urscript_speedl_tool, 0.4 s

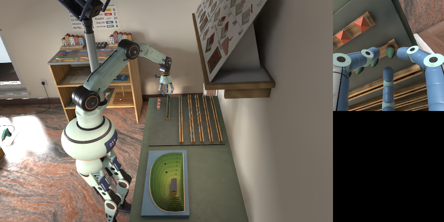R -53 991 1660, 0 100 0, 88 0 47, 32, tips 0 -24 146, 21 12 146, -21 12 146. Base. Camera 1909, -3 57 82, 100 6 0

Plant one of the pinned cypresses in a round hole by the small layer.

speedl(in_tool([-0.009, 0.015, 0.052, 0.00, 0.00, 0.00]), a=5)
rq_move(198)
set_thumb([0.000, 0.000, 0.000])
set_index([0.000, 0.000, 0.000])
set_middle([0.000, 0.000, 0.000])
set_base([0.000, 0.000, 0.000])
